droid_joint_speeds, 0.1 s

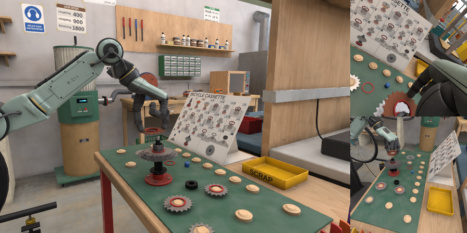R joints -8 7 121 -1 -89 2, 585 84 181, 3 1 -100, 100 9 3, 38, tips 19 17 149, 20 94 150, 8 54 75, -13 52 67. Torso joints 780. Base. Camera 456 -625 340, 27 95 -18, 96 -28 0

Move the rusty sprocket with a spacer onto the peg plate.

[-0.57, -0.17, 0.12, -0.35, 0.02, 0.45, 0.80, 0.000, 0.000, 0.000, 0.000, 0.000, 0.000, 0.000, 0.000, 0.000, 0.000, 0.000, 0.000, 0.000, 0.000, 0.000, 0.00]
